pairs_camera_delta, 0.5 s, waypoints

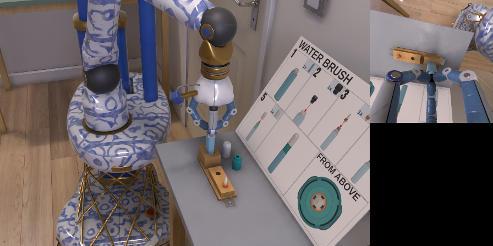R 60 18 888, -2 82 58, 3 -58 82, 8, tips 0 -11 131, 11 6 132, -11 6 131. Base. Camera 633, 1 -81 -58

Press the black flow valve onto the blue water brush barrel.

position x=+0 y=+7 z=+4 rotation rx=+0.2 ry=+0.7 rz=+0.6 grip=-4 thumb thumb_x=+0 thumb_y=+17 thumb_z=-13 index index_x=-22 index_y=-13 index_z=-22 middle middle_x=+22 middle_y=-13 middle_z=-21 | base forward=+0 left=+0 turn_left=+0.0
